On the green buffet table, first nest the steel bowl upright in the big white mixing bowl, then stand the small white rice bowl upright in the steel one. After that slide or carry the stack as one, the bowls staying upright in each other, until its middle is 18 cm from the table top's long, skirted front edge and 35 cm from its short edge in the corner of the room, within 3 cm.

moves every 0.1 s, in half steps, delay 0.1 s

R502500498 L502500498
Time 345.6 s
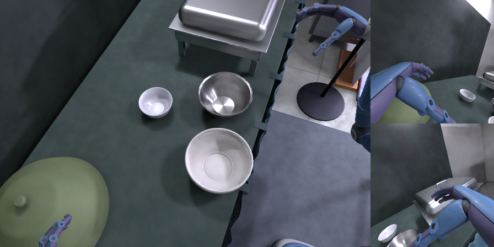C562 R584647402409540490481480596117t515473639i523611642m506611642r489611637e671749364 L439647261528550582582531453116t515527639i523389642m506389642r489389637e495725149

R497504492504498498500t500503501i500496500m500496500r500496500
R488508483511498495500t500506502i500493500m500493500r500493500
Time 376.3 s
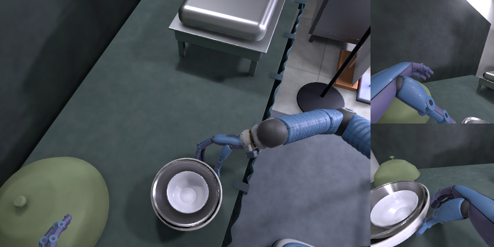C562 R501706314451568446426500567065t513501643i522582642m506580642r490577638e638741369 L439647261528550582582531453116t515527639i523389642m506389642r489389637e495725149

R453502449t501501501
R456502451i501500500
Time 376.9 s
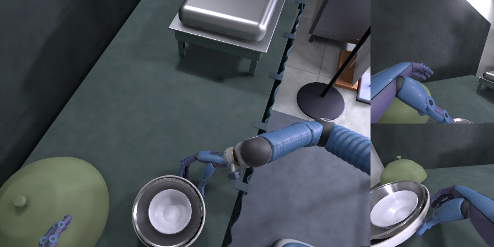C562 R490706302451568446426500567065t514501643i522582642m506580642r490577638e622744362 L439647261528550582582531453116t515527639i523389642m506389642r489389637e495725149

hold
R514498512t501505501e514490512
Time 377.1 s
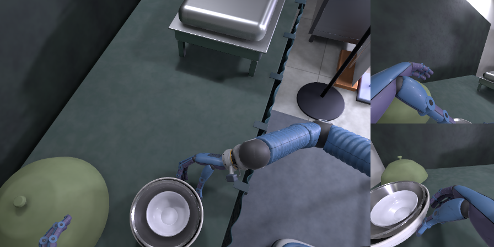C562 R490706302451568446426500567065t514502643i522582642m506579642r490577638e622744362 L439647261528550582582531453116t515527639i523389642m506389642r489389637e495725149

R528492529t501502501i501500500m500503500r500503500
R542474543t501492498i500507500m500508500r500510500
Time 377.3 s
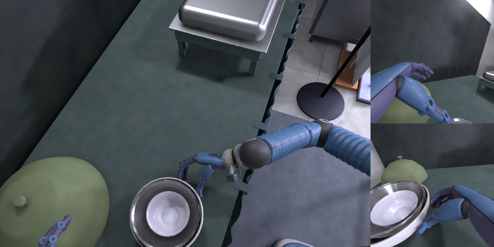C562 R491706304451568446426500567060t514505644i523580642m506579642r490577638e625743364 L439647260528550582582531453116t515527639i523389642m506389642r489389637e495725149

R549454550t500487497i500511500m500511500r500514500
R542432543t500489497
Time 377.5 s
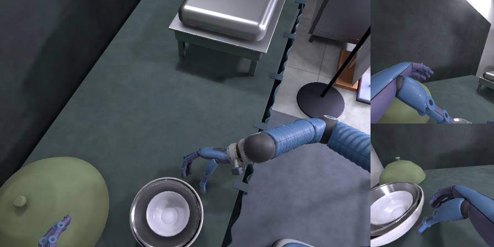C562 R496702309450568446426500568070t515500643i523585642m506585642r490584638e630740368 L439647260528550582582531453116t515527639i523389642m506389642r489389637e495725149

R532418532
R525412525
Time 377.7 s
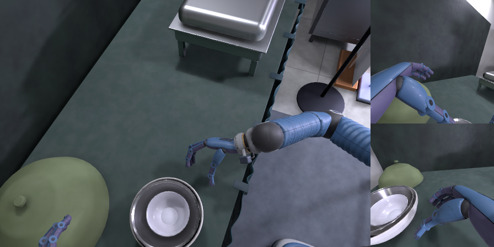C562 R501692314450568446426500568084t515492641i523591642m506591642r490591638e629735371 L439647261528550582582531453116t515527639i523389642m506389642r489389637e495725149

R523418521m500501500
R518438516 L502500498
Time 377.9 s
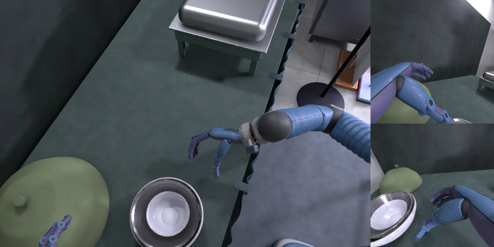C562 R503682316450568446426500568084t515492641i523591642m506591642r490592638e627730374 L439647261528550582582531453116t515527639i523389642m506389642r489389637e495725149

R511458509
R506478503
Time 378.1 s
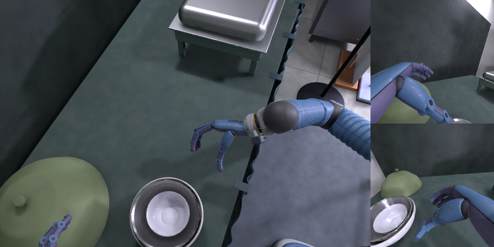C562 R504679318450568446426500568084t515492641i523591642m506591642r490592638e626728375 L439647261528550582582531453116t515527639i523389642m506389642r489389637e495725149

hold
R502498500
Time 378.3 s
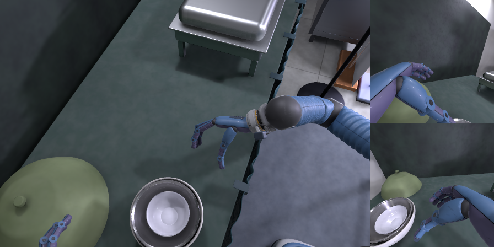C562 R505677318450568446426500568084t515492641i523591642m506591642r490592638e626727376 L439647261528550582582531453116t515527639i523389642m506389642r489389637e495725149

hold
hold
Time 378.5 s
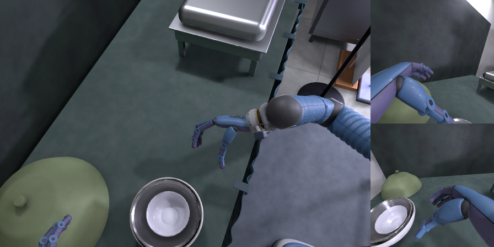C562 R505676318450568446426500568084t515492641i523591642m506591642r490592638e626727376 L439647261528550582582531453116t515527639i523389642m506389642r489389637e495725149

hold
hold
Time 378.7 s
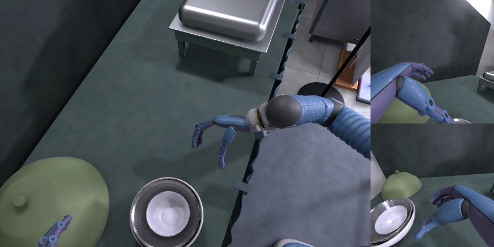C562 R505676318450568446426500568084t515492641i523591642m506591642r490592638e626727376 L439647261528550582582531453116t515527639i523389642m506389642r489389637e495725149

hold
hold
